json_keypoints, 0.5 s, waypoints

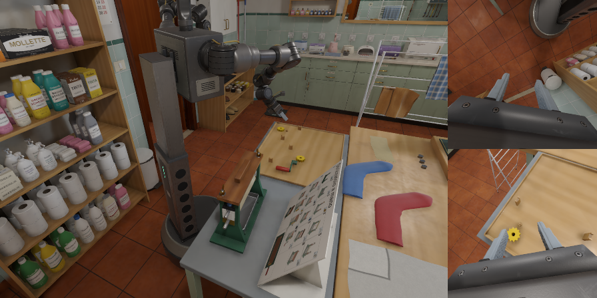R 567 -156 964, 60 -24 -77, -30 -95 6, 62. L 350 389 1230, 0 0 -100, -98 20 0, 54. Base. Camera -452 -1082 1614, 45 71 -55, 84 -55 -3
{"right": {"points": [495.8, -127.0, 1055.7, 579.6, -117.1, 961.1, 554.8, -194.9, 966.4]}, "left": {"points": [349.6, 389.1, 1349.9, 314.0, 396.4, 1229.7, 386.3, 381.8, 1230.0]}, "base": [0.0, 0.0, 0.000]}

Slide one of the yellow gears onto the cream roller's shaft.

{"right": {"points": [512.1, -95.7, 1001.0, 606.0, -88.9, 916.0, 575.9, -165.1, 916.1]}, "left": {"points": [349.4, 388.5, 1351.2, 313.7, 395.9, 1231.1, 386.0, 381.3, 1231.3]}, "base": [0.0, 0.0, 0.001]}
